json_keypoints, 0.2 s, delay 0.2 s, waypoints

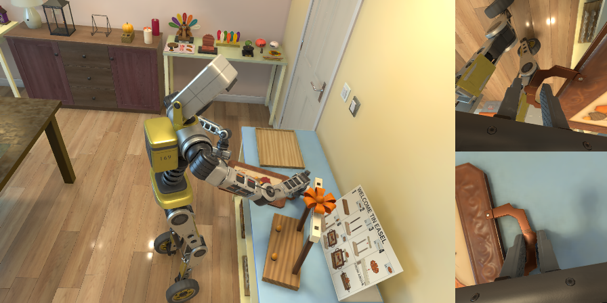R 612 -168 18, 26 29 -92, 75 -66 0, 18. L 267 142 18, -30 -33 -90, 74 -67 0, 27. Base. Camera -243 -985 1233, 34 67 -66, 92 -37 10
{"right": {"points": [580.4, -202.6, 128.3, 597.6, -155.5, 17.7, 625.8, -180.5, 17.9]}, "left": {"points": [302.1, 181.7, 125.5, 284.2, 126.2, 17.9, 249.0, 157.9, 17.9]}, "base": [0.0, 0.0, 0.000]}

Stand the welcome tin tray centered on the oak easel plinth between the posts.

{"right": {"points": [580.6, -202.8, 128.3, 604.1, -161.6, 17.6, 619.3, -174.6, 17.8]}, "left": {"points": [300.6, 180.2, 120.1, 272.9, 133.9, 12.5, 257.7, 147.5, 12.5]}, "base": [-0.3, -0.2, 0.001]}
